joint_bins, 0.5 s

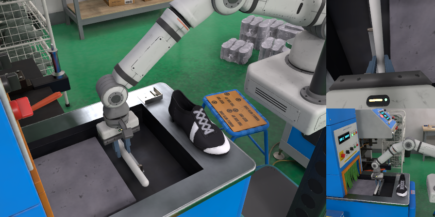R joints -81 67 65 -1 51 82, 163 667 840, 0 -5 -100, 0 100 -5, 21. Torso joints 588. Camera -467 910 1509, 68 -42 -61, -52 -85 0

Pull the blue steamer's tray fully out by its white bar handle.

131 105 185 122 121 129 34 128
